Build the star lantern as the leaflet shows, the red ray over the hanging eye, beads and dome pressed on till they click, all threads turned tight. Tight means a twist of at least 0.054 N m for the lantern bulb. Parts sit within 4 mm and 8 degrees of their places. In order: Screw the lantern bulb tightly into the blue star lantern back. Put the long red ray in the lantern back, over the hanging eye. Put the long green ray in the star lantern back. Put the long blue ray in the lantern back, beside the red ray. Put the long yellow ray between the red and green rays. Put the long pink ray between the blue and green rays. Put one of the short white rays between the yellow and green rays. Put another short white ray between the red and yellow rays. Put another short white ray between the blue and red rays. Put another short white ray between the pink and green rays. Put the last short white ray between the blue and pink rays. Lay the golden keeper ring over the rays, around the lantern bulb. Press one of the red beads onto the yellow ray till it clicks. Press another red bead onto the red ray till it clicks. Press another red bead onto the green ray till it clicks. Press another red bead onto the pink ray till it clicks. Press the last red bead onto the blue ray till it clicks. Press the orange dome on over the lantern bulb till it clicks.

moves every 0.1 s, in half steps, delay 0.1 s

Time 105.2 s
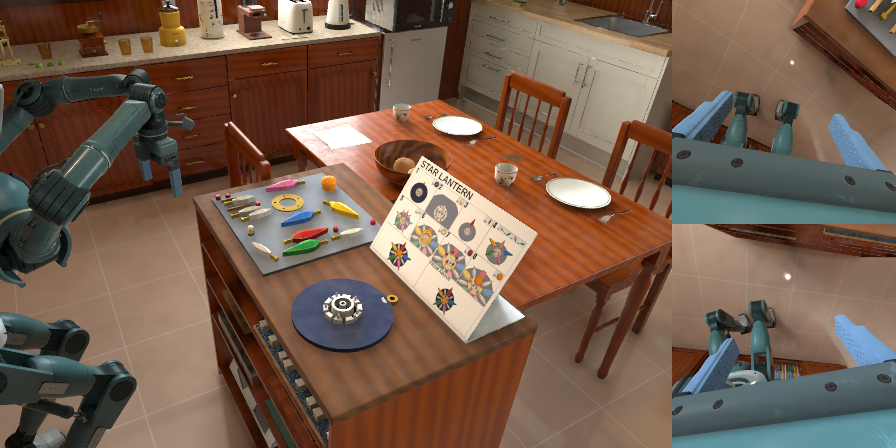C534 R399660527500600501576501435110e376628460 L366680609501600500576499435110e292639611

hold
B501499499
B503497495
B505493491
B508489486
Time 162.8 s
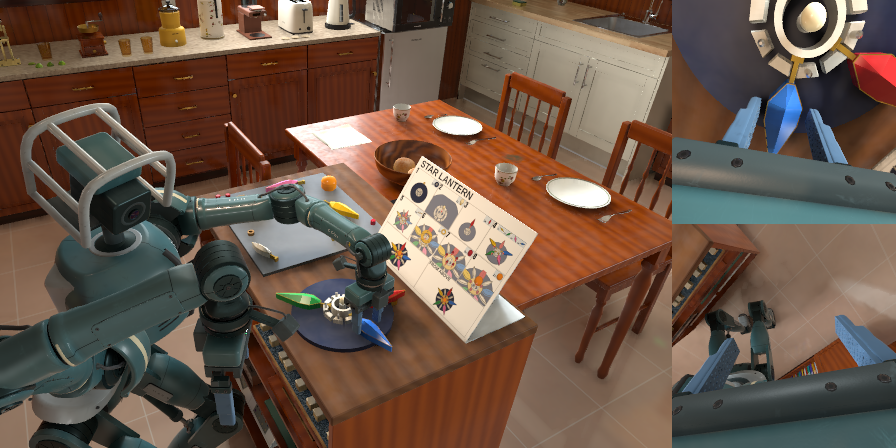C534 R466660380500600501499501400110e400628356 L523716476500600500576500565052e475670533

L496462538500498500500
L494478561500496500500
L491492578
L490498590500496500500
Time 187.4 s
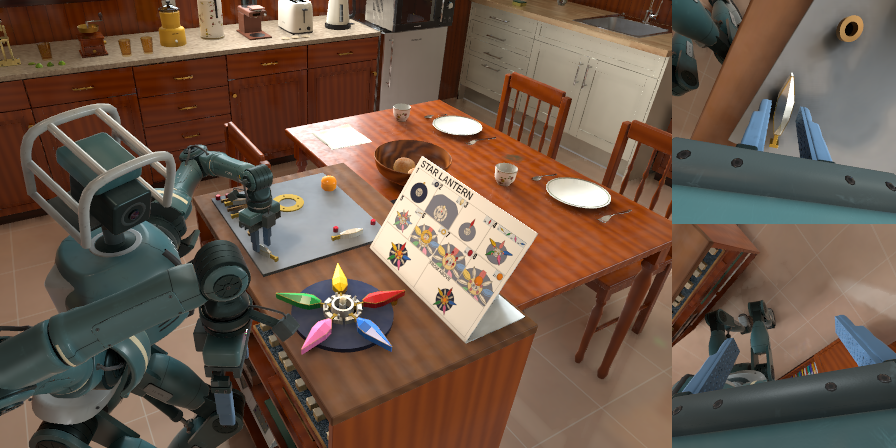C534 R466660380500600501499501400110e400628356 L454722551500600499564501577030e401682603

L500514500
hold
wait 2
L500500500500500500470
hold
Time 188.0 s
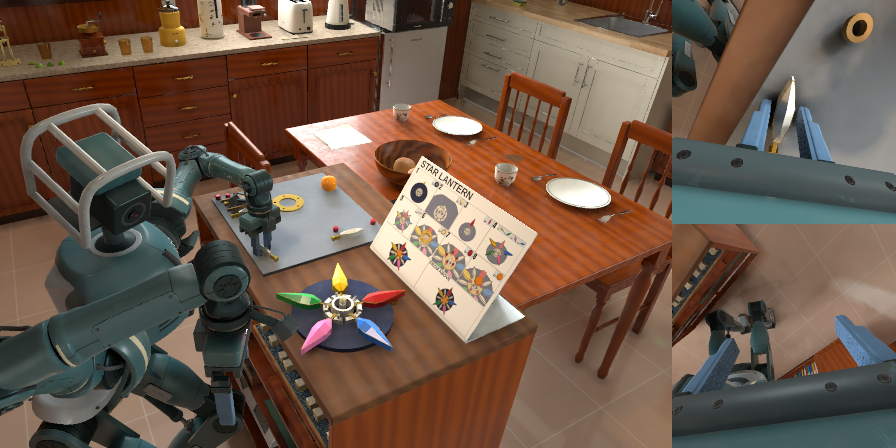C534 R466660380500600501499501400110e400628356 L454724551500600499564501577030e401682603

hold
hold
hold
hold
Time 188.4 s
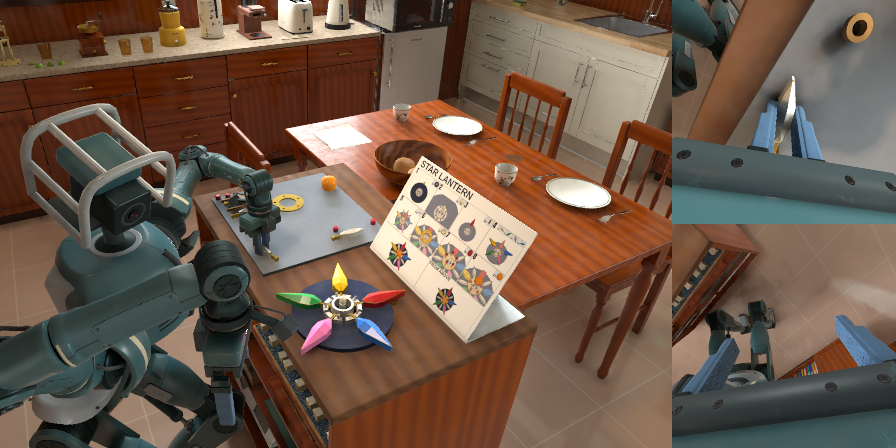C534 R466660380500600501499501400110e400628356 L454724551500600499564501577017e401682603

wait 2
L500490500
L500476500
L502458499
L505444495
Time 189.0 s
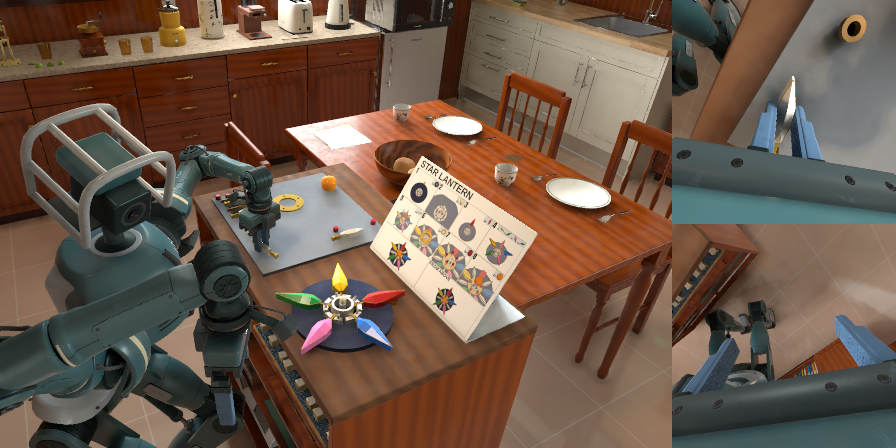C534 R466660380500600501499501400110e400628356 L454718550500600499564501576017e402681603

L514446485
L526456472501502502500
L543474456501506502500e583478484
L557490443500508500500
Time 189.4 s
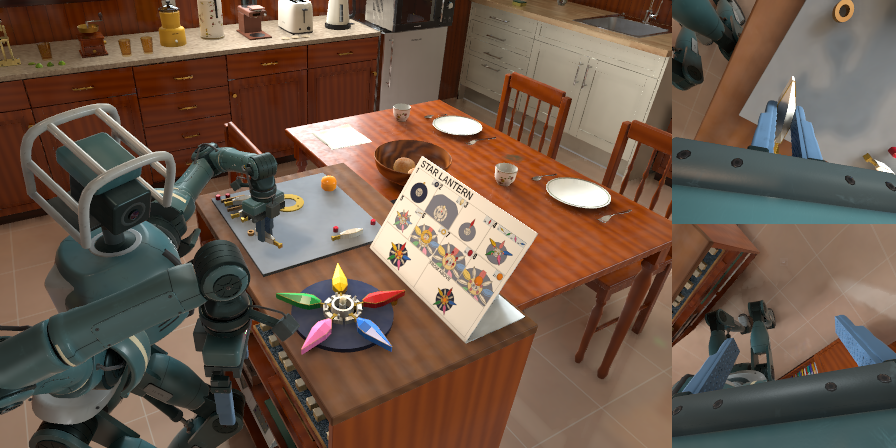C534 R466660380500600501499501400110e400628356 L460709544499600499566501575017e416678601

L566498435501508498500
L571502430499508498500
L572502426498508499500
L572502426500508500500
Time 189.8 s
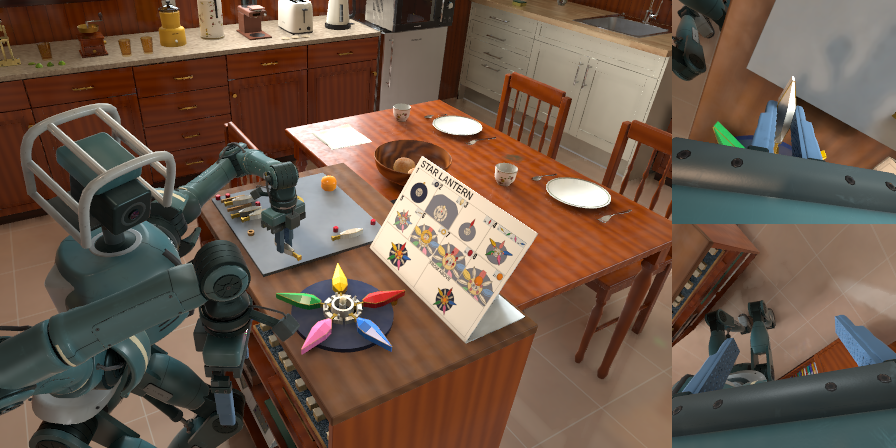C534 R466660380500600501499501400110e400628356 L475709529499600499571501571017e438674592

L572500428501508498500
L571502430499508498500
L560506440499508498500e555488445
L548510453501506498500e542494453
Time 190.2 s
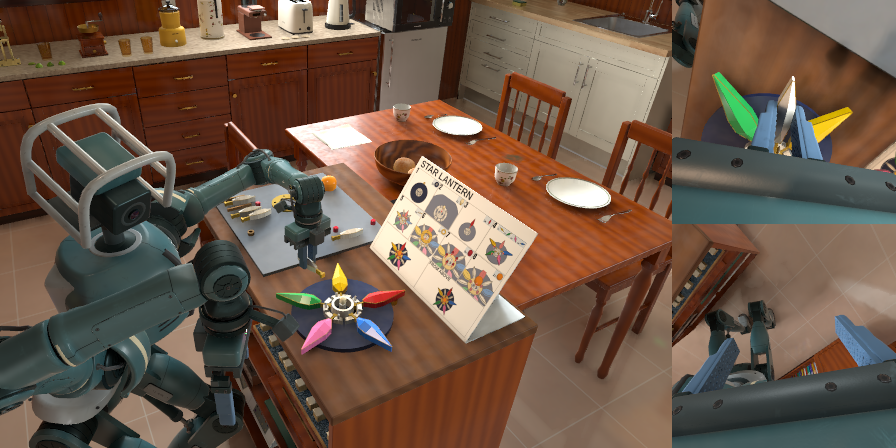C534 R466660380500600501499501400110e400628356 L490709514499600500575501566017e455672578

L534508468499504498500e527502468
L520508481498504499500e515502481
L508506492
hold
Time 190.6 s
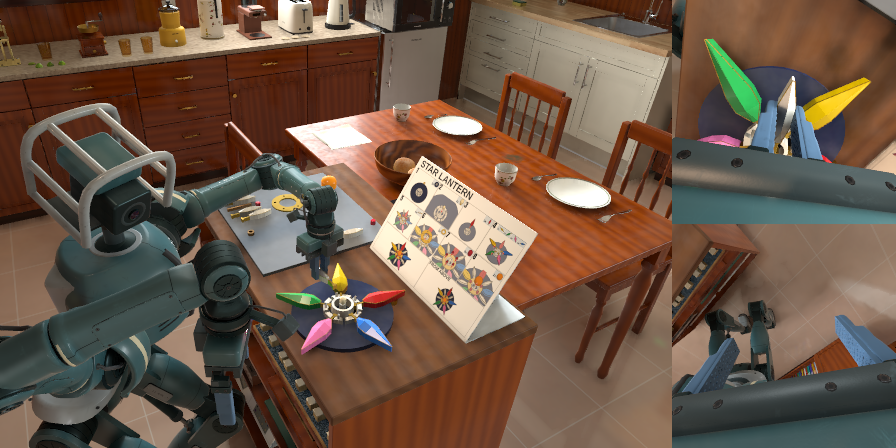C534 R466660380500600501499501400110e400628356 L495711509500600499577501564017e459672573

hold
hold
hold
L500512500
L499524502
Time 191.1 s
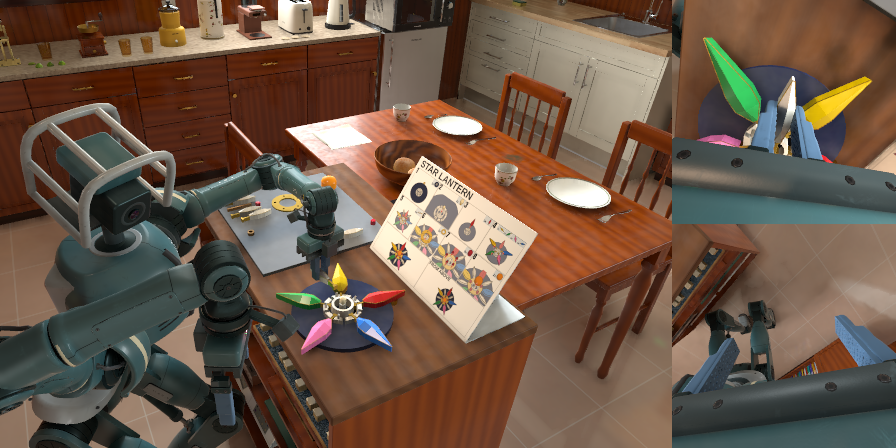C534 R466660380500600501499501400110e400628355 L495712509500600499577501564017e459673573

L499534502500502500500
L500538500
L500532500
L500522500
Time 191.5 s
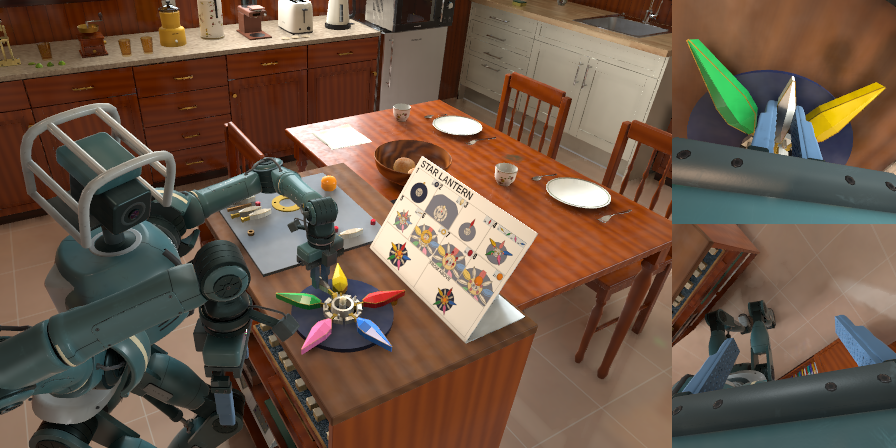C534 R466660380500600501499501400110e400628355 L495719509500600499577501564017e459676574

L500518500
L500516500
L500514500
L500508500
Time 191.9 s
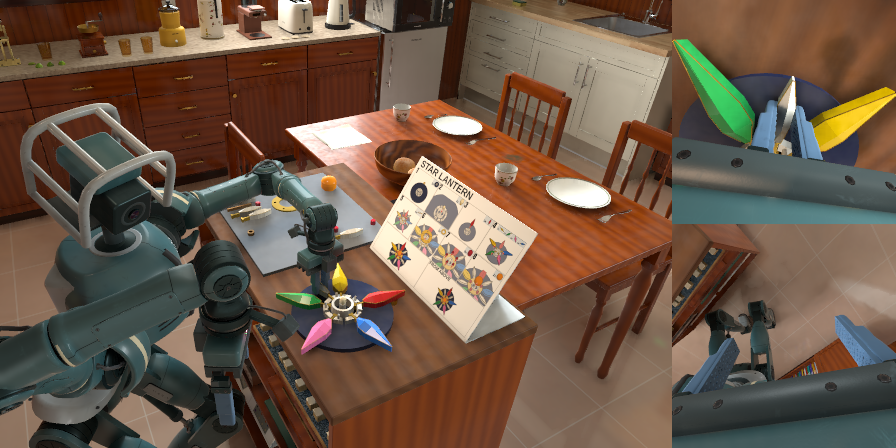C534 R466660380500600501499501400110e400628355 L495723509500600499577501564017e458678574

L500504500
hold
hold
L500502500500500500513
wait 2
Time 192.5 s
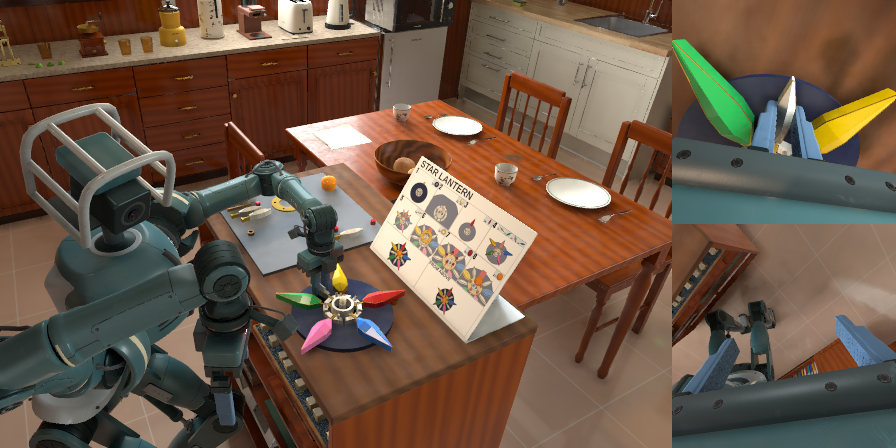C534 R466660380500600501499501400110e400628355 L495723509500600499577501564021e458678575

hold
hold
hold
L500490500
L500476500
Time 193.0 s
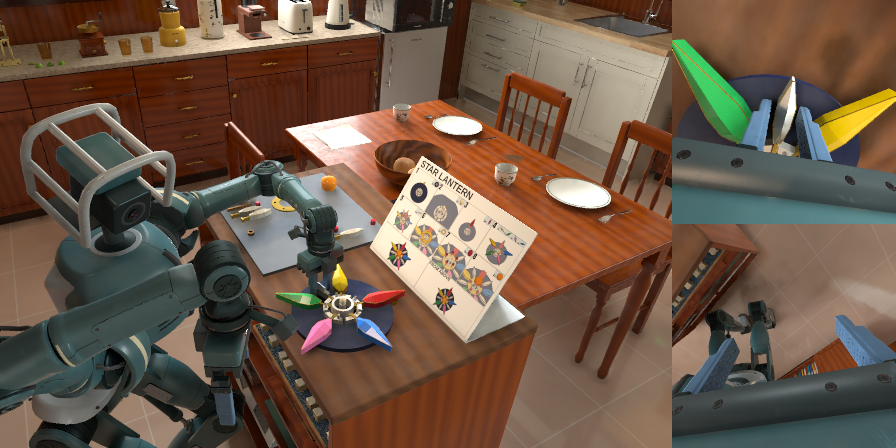C534 R466660380500600501499501400110e400628355 L495723509500600499577501564030e458678575

L501458502
L503444505500504500500
L507448519500516500500
L511462534500528500500
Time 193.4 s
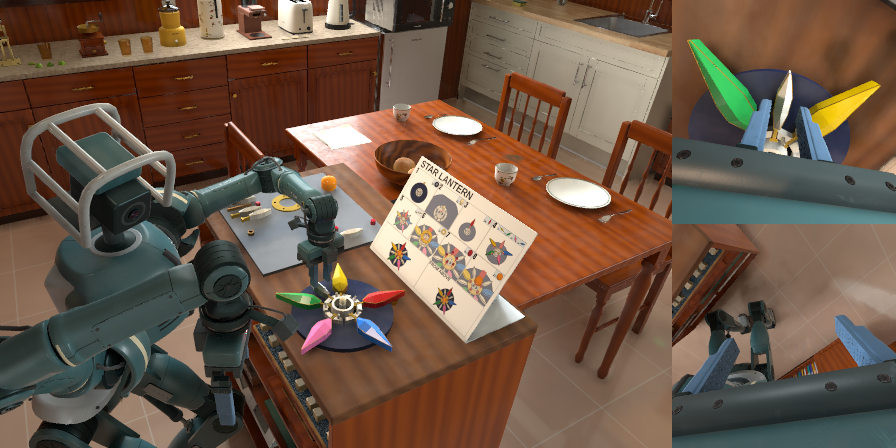C534 R466660380500600501499501400110e400628356 L496713510500600499579501561030e458674574

L517480550500542500500
L522494564502554501500
L525500573500560500500
L526500580500564500500
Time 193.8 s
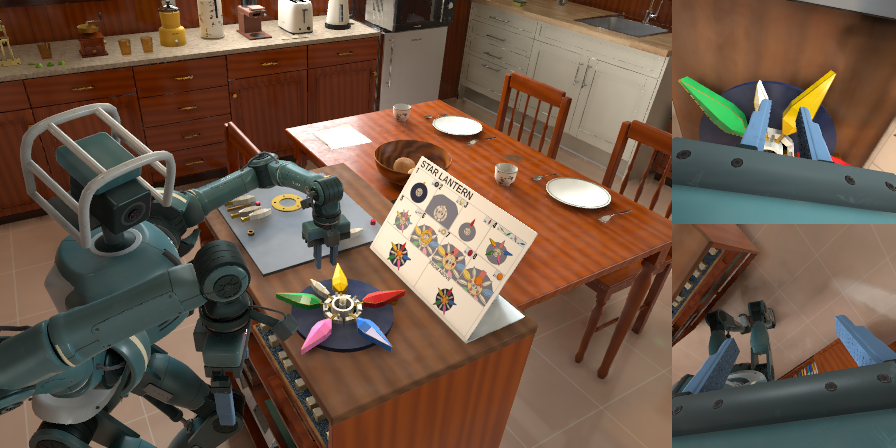C534 R466660380500600501499501400110e400628355 L500709522500600499595500530030e453675580

L526500580500566500500
L526500580500568500500e475500522
L528502580501568498500e478498519
L528500580501568498500
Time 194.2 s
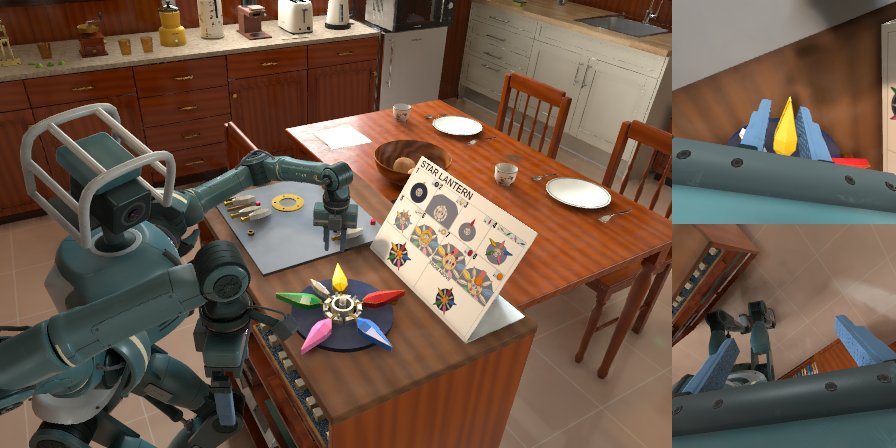C534 R466660380500600501499501400110e400628356 L506709540500600499598500480030e447675585

L526500578502568501500
L526500578502566501500
L526504578500566500500
L525508575500564500500
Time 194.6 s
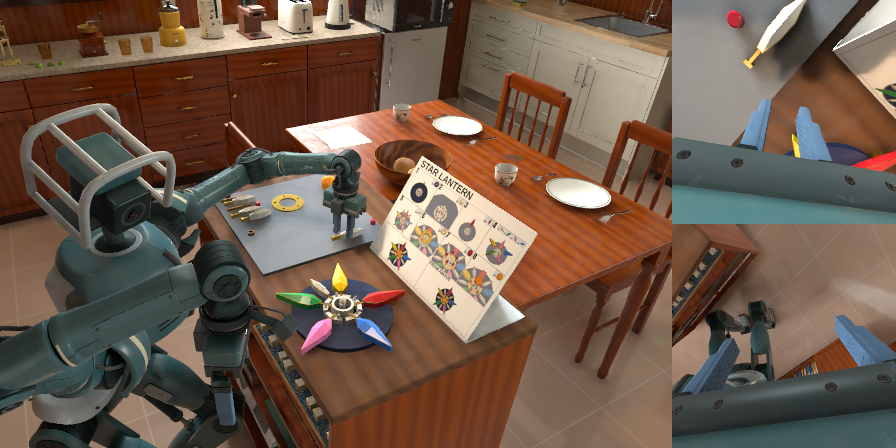C534 R466660380500600501499501400110e400628356 L512709558500600500575500434030e445676587

L522516564501554498500
L517522550502544499500
L511522534502530499500
L507516519500516500500
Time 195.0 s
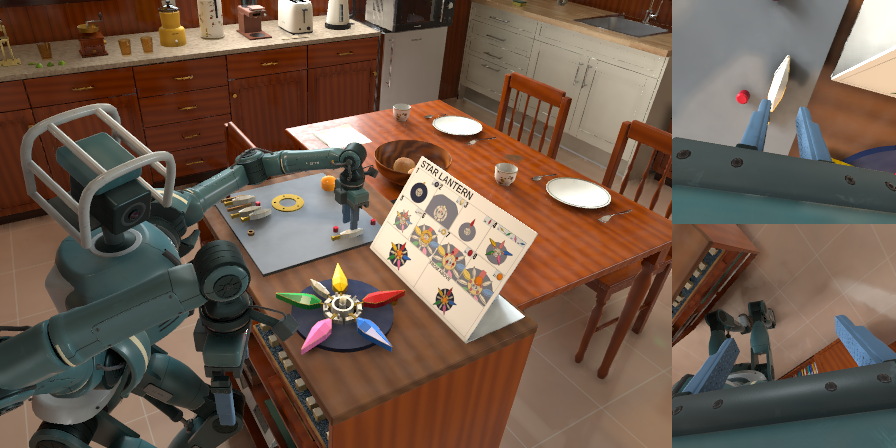C534 R466660380500600501499501400110e400628356 L516713571501600500545500411030e445677588

L502508509500508500500
hold
hold
hold
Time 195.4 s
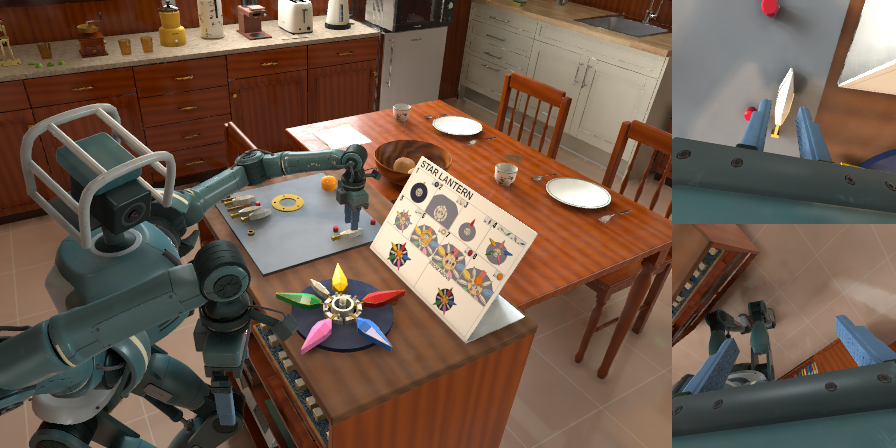C534 R466660380500600501499501400110e400628356 L517715573501600500540500409030e444678588

L501514498
L501528498
L500534500
L499532502
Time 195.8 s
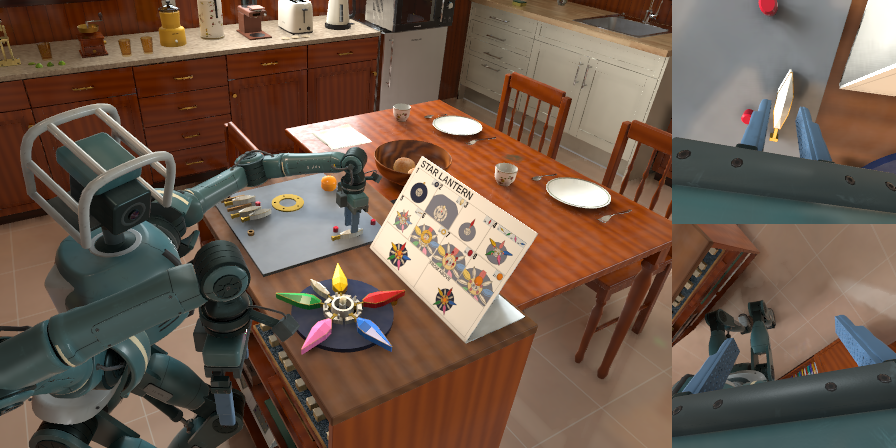C534 R466660380500600501499501400110e400628356 L517719573501600500541500409030e444680588

L499524502
L500514500
hold
hold
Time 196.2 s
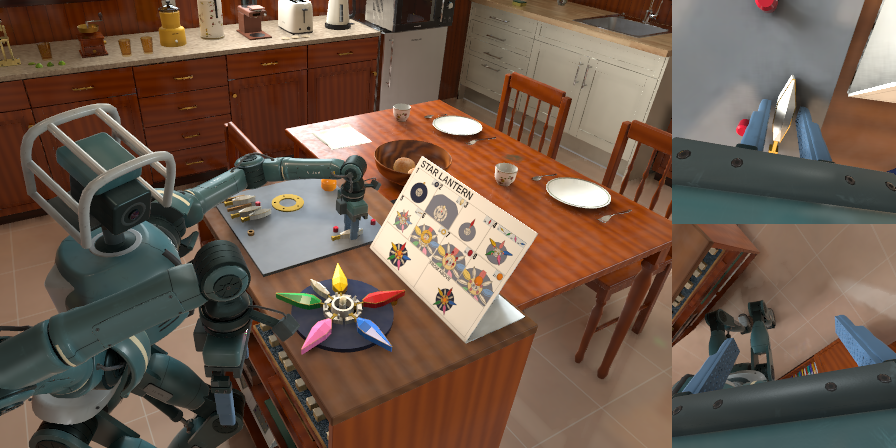C534 R466660380500600501499501400110e400628356 L517723573501600500541500409030e444681589

L500500500
hold
L500500500500500500470
hold
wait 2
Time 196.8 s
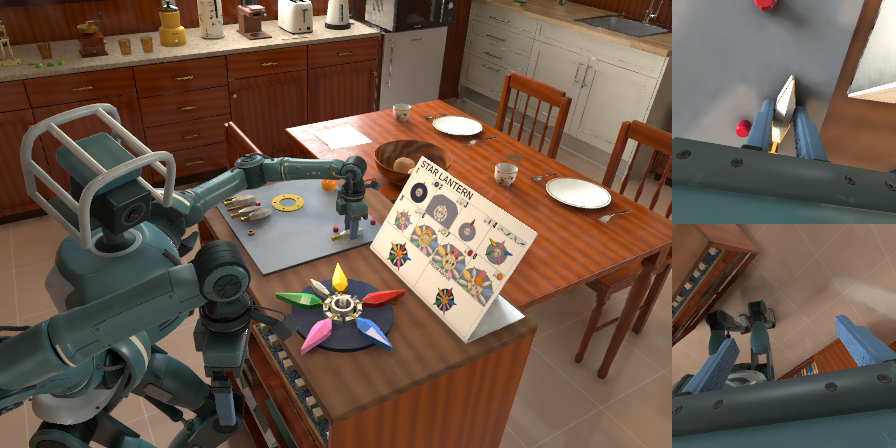C534 R466660380500600501499501400110e400628356 L517723573501600500541500409018e444681589

hold
hold
L500492500
L500480500
L501460498500498500500
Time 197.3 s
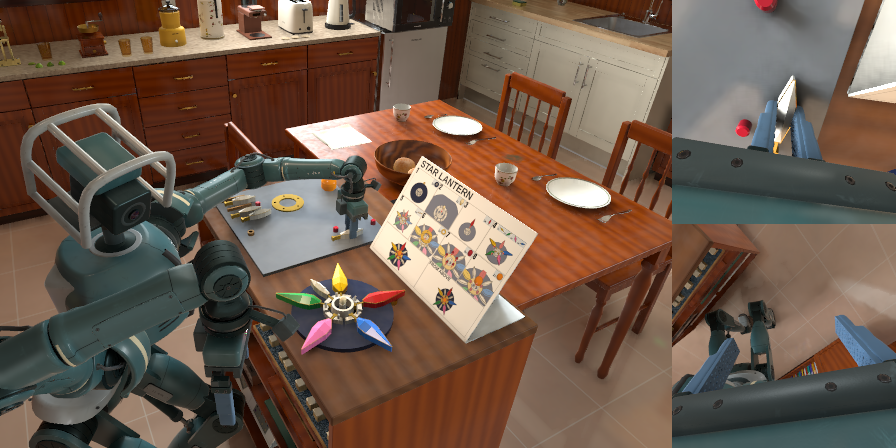C534 R466660380500600501499501400110e400628356 L517722573501600500541500409017e444680588

L501446496
L502446484500496500500
L502456469500492500500
L503472451502486501500
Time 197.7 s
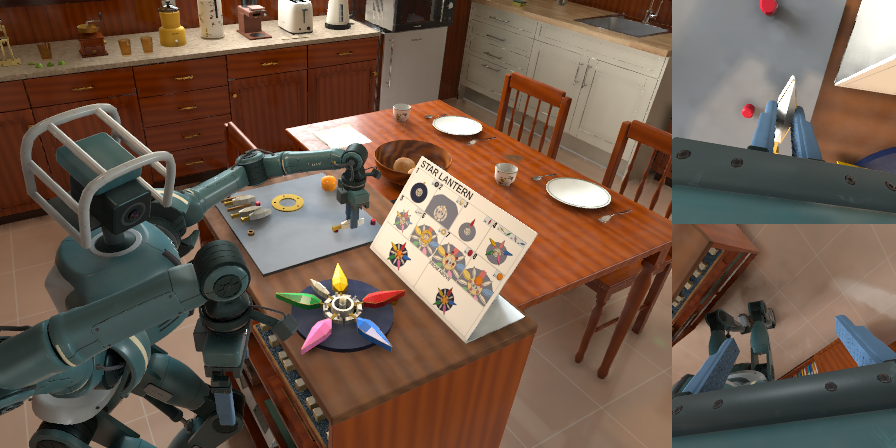C534 R466660380500600501499501400110e400628356 L517711570501600500543500410017e446676586

L506486433500482500500e522486481
L506494417500478500500
L507498407500474500500
L508502405499474502500
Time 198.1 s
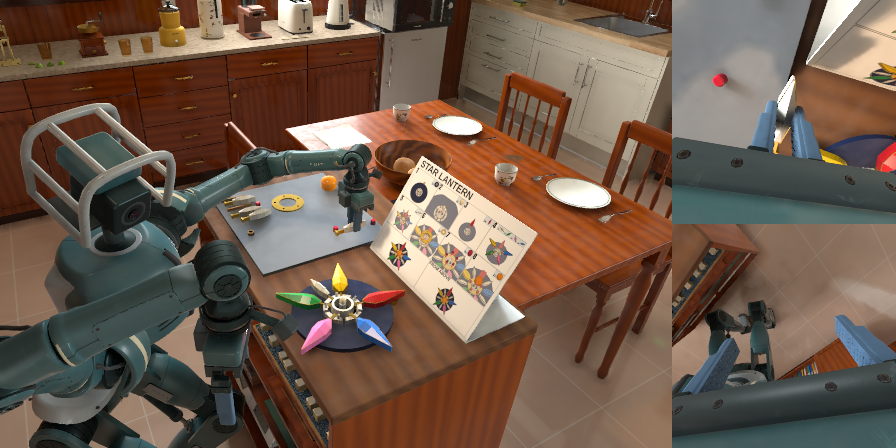C534 R466660380500600501499501400110e400628355 L518708554501600501556500417017e452674581

L508502405498474499500
L508500405498474499500
L506500404500474500500
L508500405500474500500
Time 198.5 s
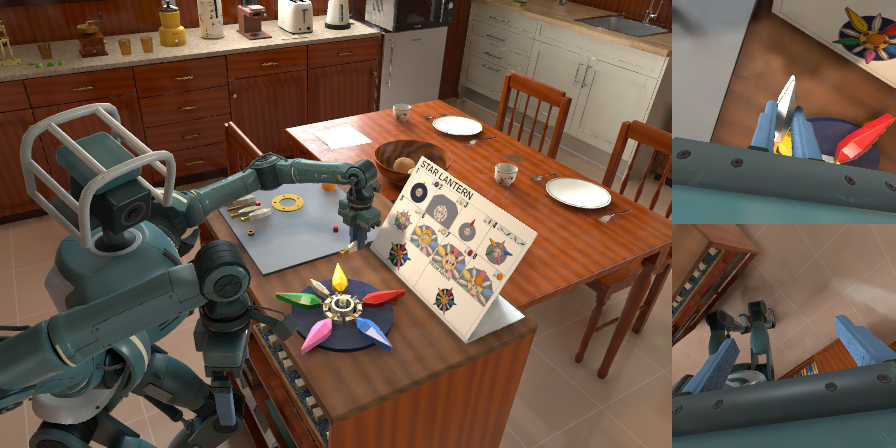C534 R466660380500600501499501400110e400628355 L520708533500600500572500431017e460674571

L508502411500476500500
L506506425498480499500
L504508441498484499500
L502508461500490500500
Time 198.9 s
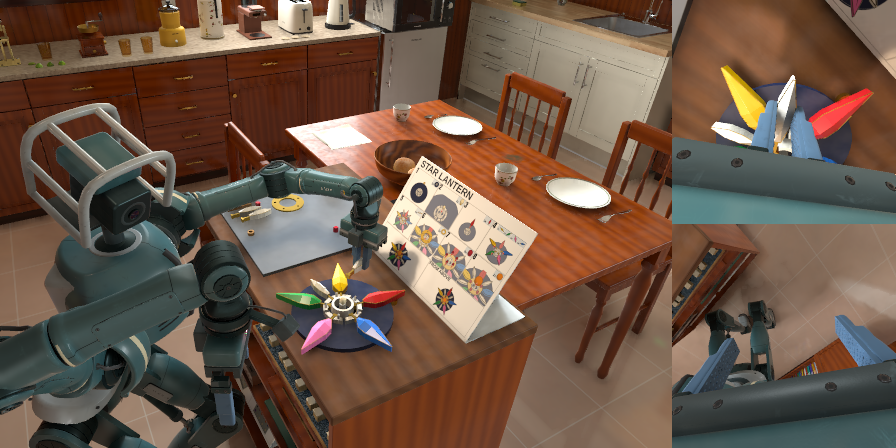C534 R466660380500600501499501400110e400628355 L521709515500600500583500444017e467674561

L502508478500494500500
hold
hold
L500500500
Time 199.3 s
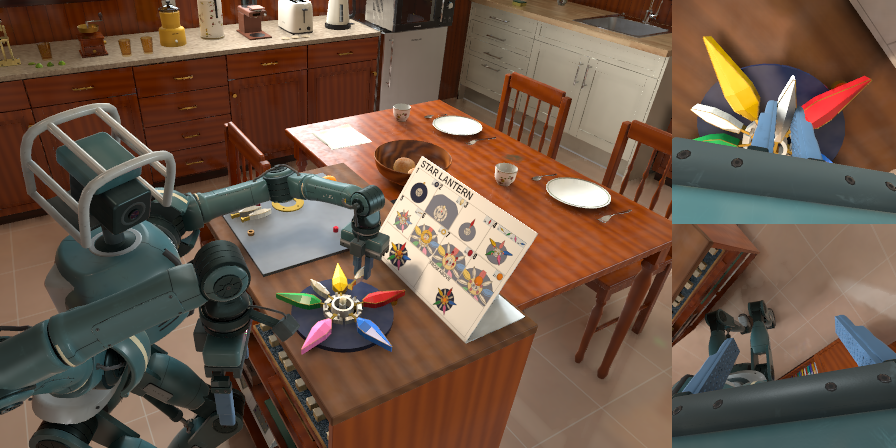C534 R466660380500600501499501400110e400628355 L522711510500600500585500447017e468674559

hold
L500502500
L499512502
L499524502
L500534500
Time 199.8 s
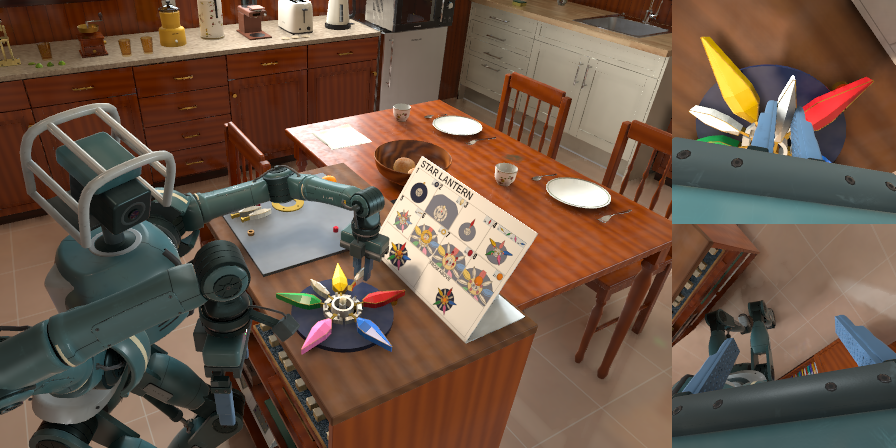C534 R466660380500600501499501400110e400628355 L522713510500600500585500447017e468675560

L500538500
L500532500
L500524500
L500518500501500498500
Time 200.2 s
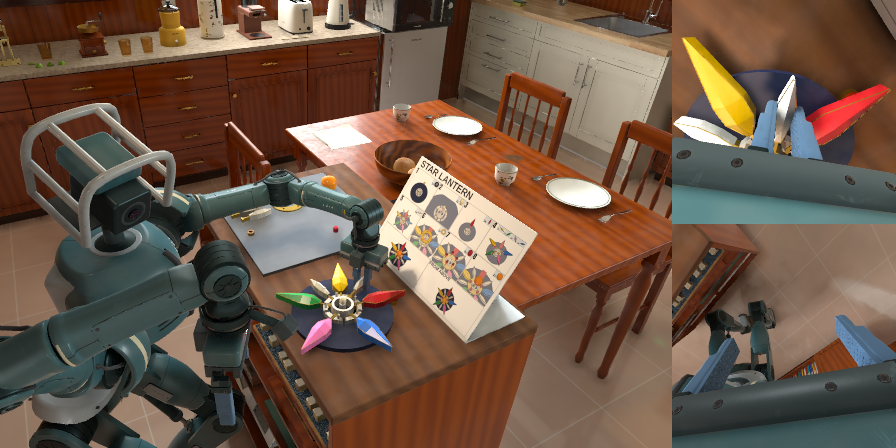C534 R466660380500600501499501400110e400628355 L522720510500600500585500447017e467679561

L500516500
L500512500
L500508500
hold
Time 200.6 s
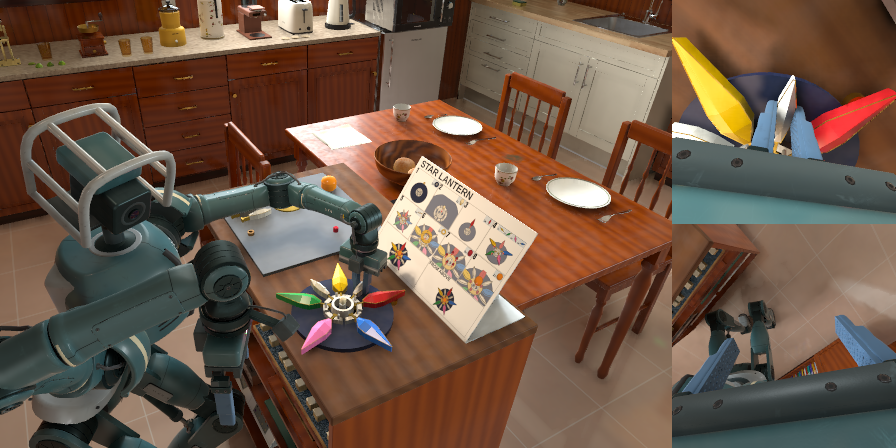C534 R466660380500600501499501400110e400628355 L521723510501600500585499447017e467680561

hold
L500502500500500500513
hold
hold
L500500500
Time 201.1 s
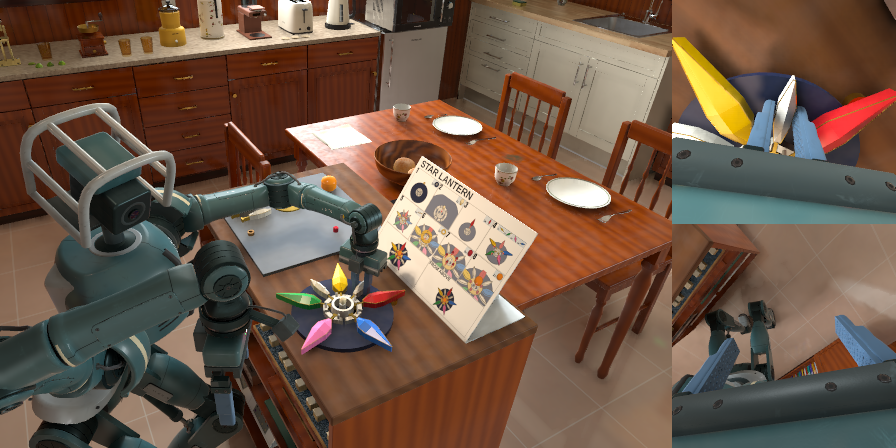C534 R466660380500600501499501400110e400628355 L521723510500600500585499447030e467680561

hold
hold
L500490500500500500495
L500478500
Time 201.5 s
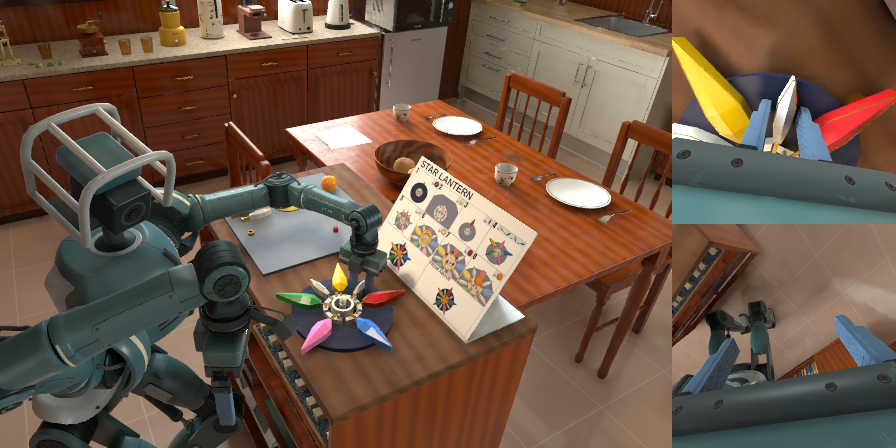C534 R466660380500600501499501400110e400628355 L521723510501600500585499447027e467680561

L499460502
L496448505
L486450515502502501500
L474462528502504501500e482478528
